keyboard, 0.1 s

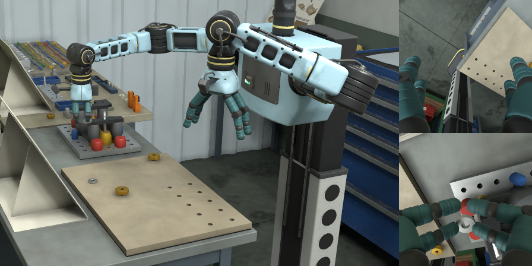R -340 717 1987, 0 100 -1, -20 1 98, 5, tips 18 -12 107, 19 9 106, -19 16 109, -19 -16 109. L 63 496 1399, 0 100 0, -88 0 47, 112, tips 19 66 131, 19 -66 131, -19 -66 131, -19 66 131. Base. Camera 831, 2 35 94, 100 -5 0

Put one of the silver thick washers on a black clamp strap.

R> a3 r4 w23
